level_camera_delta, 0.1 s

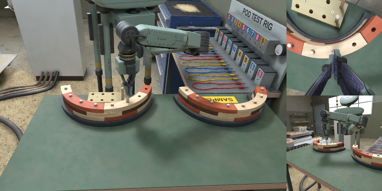R -47 508 758, 0 100 0, 92 0 39, 0. Base. Camera 636, 2 58 82, 100 -4 0

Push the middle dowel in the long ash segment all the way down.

R500509500 B500500500
